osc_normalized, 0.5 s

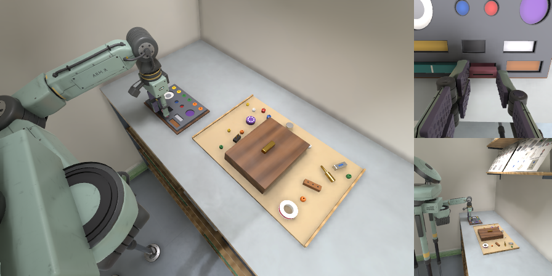R 486 343 53, 0 -1 -100, 11 -99 1, 33. Base. Camera 330 -181 587, 32 48 -81, 81 -59 -3

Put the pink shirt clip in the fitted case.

[0.001, 0.004, -0.041, 0.004, 0.006, -0.012, 1.00, 0.000, 0.000, 0.000]
